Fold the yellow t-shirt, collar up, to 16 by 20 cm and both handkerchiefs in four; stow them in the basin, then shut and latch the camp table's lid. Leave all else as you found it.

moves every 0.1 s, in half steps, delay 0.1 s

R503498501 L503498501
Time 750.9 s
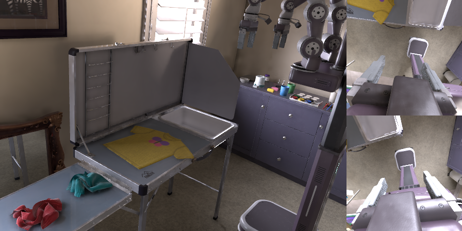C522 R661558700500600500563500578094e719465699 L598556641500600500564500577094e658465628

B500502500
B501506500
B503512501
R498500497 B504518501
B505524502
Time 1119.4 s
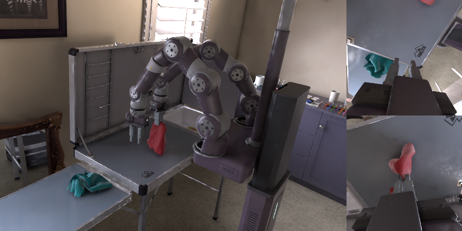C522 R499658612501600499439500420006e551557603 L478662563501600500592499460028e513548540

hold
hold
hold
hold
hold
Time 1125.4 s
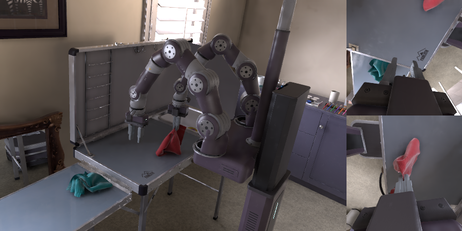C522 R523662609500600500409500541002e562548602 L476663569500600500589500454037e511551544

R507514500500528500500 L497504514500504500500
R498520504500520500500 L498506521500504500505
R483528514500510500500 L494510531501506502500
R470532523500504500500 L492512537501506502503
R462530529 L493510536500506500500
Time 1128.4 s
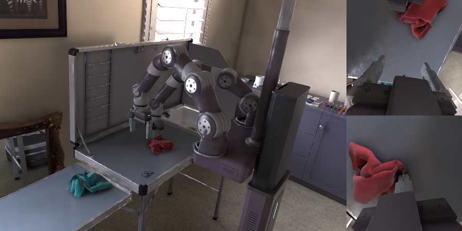C522 R494693630500600500418500557002e538584616 L483666595506599510582501442094e512558556

L522488504
L508494502502500496500
hold
hold
R503496501500500500515
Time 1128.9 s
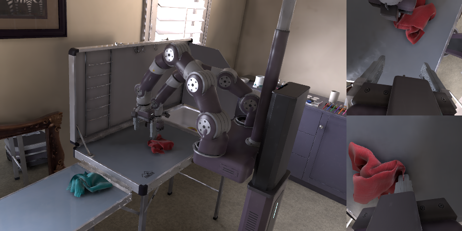C522 R494694630500600500418500557002e538584616 L485665596508599512581500442094e513556555

R503492501500500500528
R503474501
R501454502501502502511
R501440504
R505440504500500500515
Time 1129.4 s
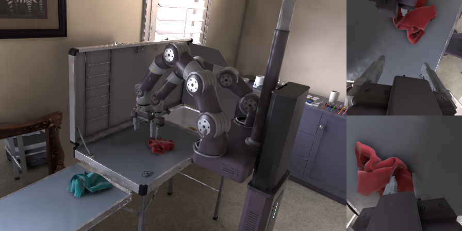C522 R494685631499600500419499558041e540578616 L485665596509599512581500442094e513556555

R515446504
R525454505501500497515
R539460507
R554466509500500500515
R570472510
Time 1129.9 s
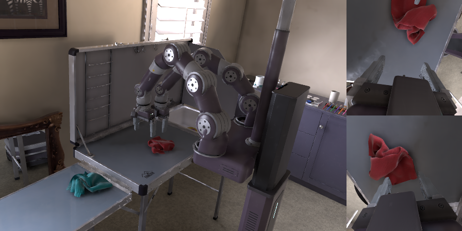C522 R502673633499600500419499558086e548566616 L485665596509599512581500442094e513556555

R577476510499500498508
R569486508
R556492507
R531496503
hold
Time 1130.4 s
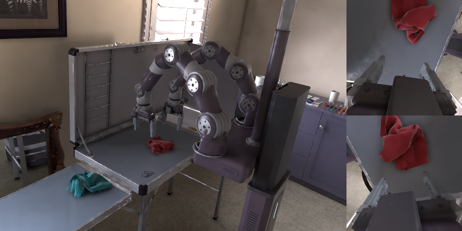C522 R518670635500600500419500558094e556558617 L485665596509599512581500442094e513556555

R502500499
hold
R502500499500500500487
R498514497
R491532494500500500463
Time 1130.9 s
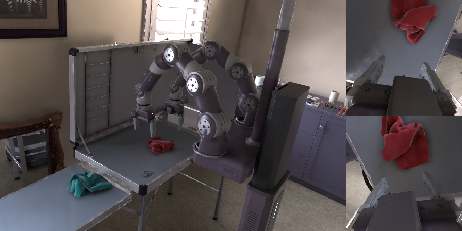C522 R518671635500600500418500558081e555559618 L485665596508599512581500442094e513556555

R487550492
R486560490501500502485
R489566491
R493566493
R497556495
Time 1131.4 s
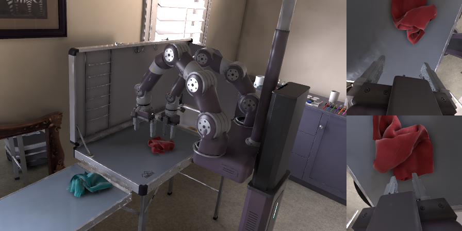C522 R514688633500600500418500558040e547572619 L485665596508599512581500442094e513556555

R501540497
R502522499
R502506499
R502498499500500500497
R502498499500498500496
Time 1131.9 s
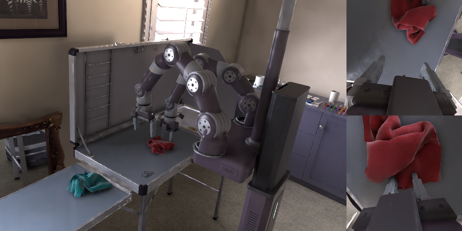C522 R514694633500600500418500558038e545576620 L485665596508599512581500442094e513556555

hold
R502498499500500500503
hold
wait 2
R502500499
R502504499
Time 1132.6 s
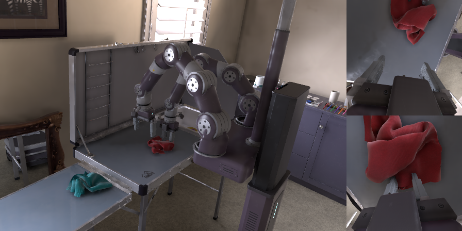C522 R514694633500600500418500557039e545576620 L485665596508599512581500442094e513556555

R502506499
R502504499
R502504499
R502504499
R502504499
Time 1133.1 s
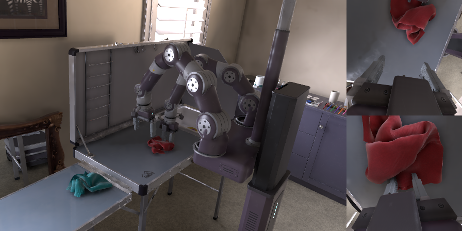C522 R514695633500600500418500557039e544577620 L485665596508599512581500442094e513556555

hold
hold
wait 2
R502504499500500500490
hold
hold
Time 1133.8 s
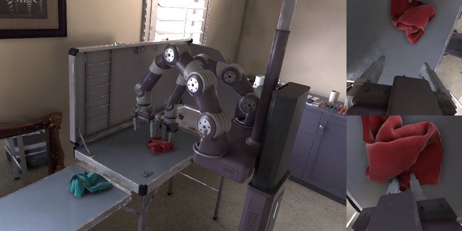C522 R514695633500600500418500557029e544577620 L485665596508599512581500442094e513556555

hold
R503506501500500500490
hold
R503504498
hold
R503504501500500500490
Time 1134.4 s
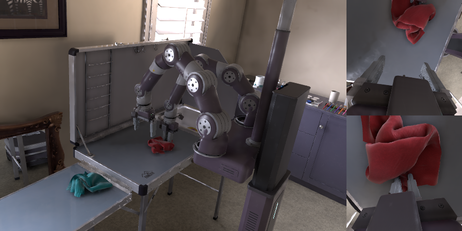C522 R513695633500600500418500557019e544577620 L485665596508599512581500442094e513556555

hold
hold
hold
R503506498500500500495
R503504498500500500495
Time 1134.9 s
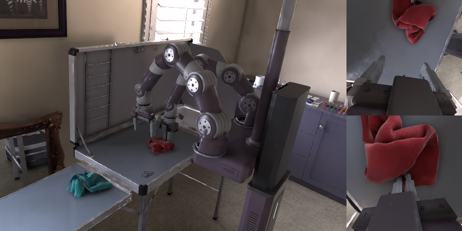C522 R513695633500600500418500557004e544577620 L485665596508599512581500442094e513556555

hold
hold
hold
hold
hold
R503506498
hold
R503504498
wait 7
R503506498
hold
R503504498
hold
hold
hold
hold
hold
hold
R503506498
hold
R503504498
hold
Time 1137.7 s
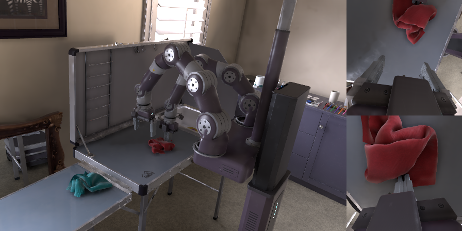C522 R513695633500600500418500557004e544577620 L485665596508599512581500442094e513556555

hold
hold
hold
hold
hold
R503506498
hold
R503504498
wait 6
R503506498
hold
R503504498
hold
hold
hold
hold
hold
R503496501
R501486502
R498474501
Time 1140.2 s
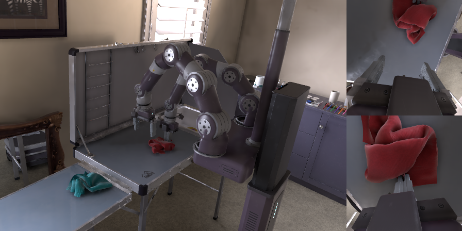C522 R513694633500600500418500557004e545576620 L485665596509599512581500442094e513556555

R497464502
R498462504
R498462504
R497468502
R498478501
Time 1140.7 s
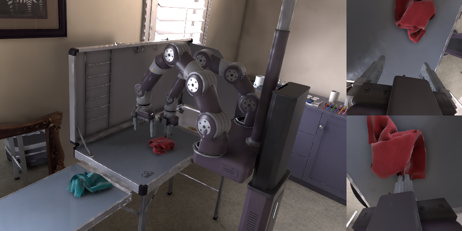C522 R513685634500600500418500557003e548570619 L485665596508599512581500442094e513556555

R498488501
hold
R502498499
hold
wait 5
R499484496 L492494481
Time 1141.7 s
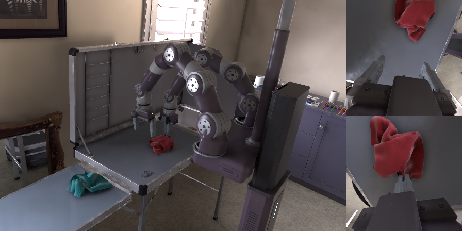C522 R512683634500600500418500557003e548569619 L485665596508599512581500442094e513556555

R496468491 L482490459
R493452486500502500500 L472488442502500499500
R490442482 L464486430
R488436479 L466486429502500499500
R487436477500500500500 L469484434
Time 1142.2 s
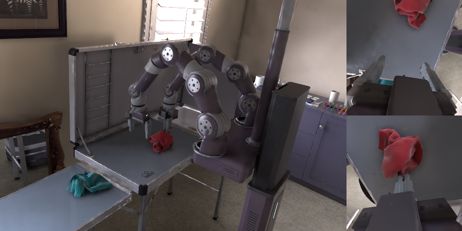C522 R510672631500600500419500558003e552561614 L478663583509599513581500442094e509553546

R484436477501500502500 L471484440503498501500
R483434475501500504500 L474484445
R484434473501500509500 L478484450503500501500
R480432470501500512500 L478484454503500501500
R477432467502500513500 L481484458506500501500
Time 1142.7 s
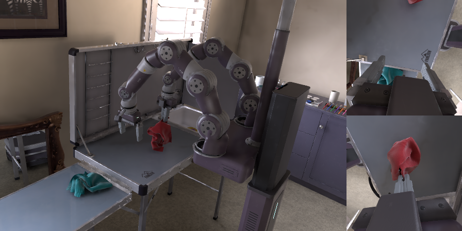C522 R506655624495600502419495558003e559551607 L470659568510598516582502442094e507551536

R476434465502500513500 L484482463506500501500
R475432464503500515500 L485482464504498502500
R475434464502500513500 L487484467504498502500
R474434462500500514500 L488484469504500499500
R474436462499498516500 L491484472504500499500
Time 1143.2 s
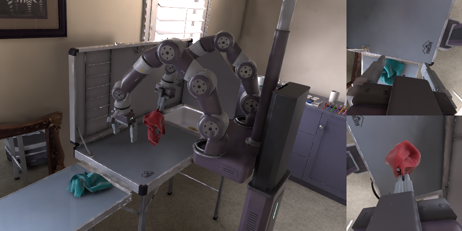C522 R498636614482598504420483558003e567543600 L465654558509597521582505443094e506549529

R474440462499498516500 L492484474504500499500
R473440460499500516500 L496484476504500499500
R472438459499500516500 L497482478506498501500
R473442458497500514500 L498484480506498501500
R478452464496500512500 L499486484504500499500
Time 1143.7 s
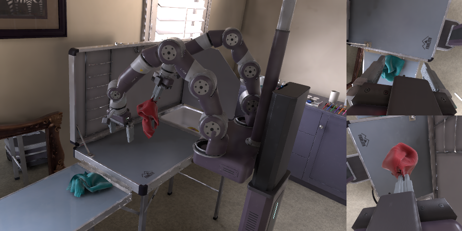C522 R490620603468595503423472558003e573539595 L462650551509596526583508444094e507547524

R482464474498498511500 L499490491
R491480487 L502494496
hold
hold
hold
